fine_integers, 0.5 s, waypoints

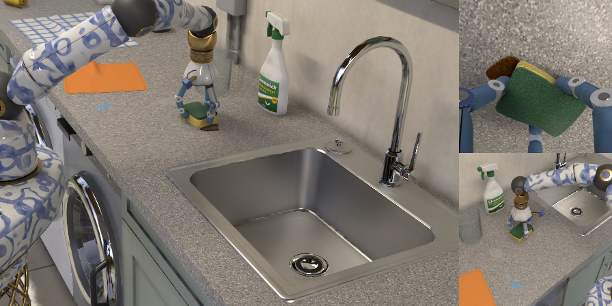R 506 -307 936, 0 0 -100, 57 82 0, 60, tips 0 -41 147, 32 18 147, -32 18 147. Camera -1148 -833 1697, 86 23 -45, 28 -96 5
50609,-30667,93575,9386,29975,-34,6028,0,-4072,14710,3184,1794,14728,-3234,1829,14714

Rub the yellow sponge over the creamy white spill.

46566,-32373,92917,9403,29977,-87,4473,0,-3750,14598,2693,1513,14626,-2746,1532,14613
